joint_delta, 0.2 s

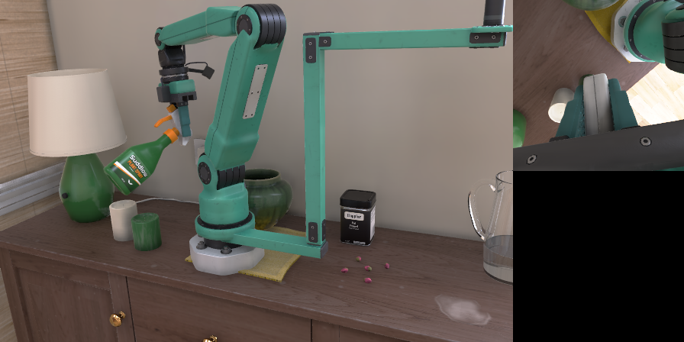R joints -64 -33 131 88 95, 68 140 1081, -5 -10 -99, -51 -85 11, 24. Camera -885 -524 1332, 86 42 -30, 43 -90 -5

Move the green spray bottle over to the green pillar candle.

R472509562444506476
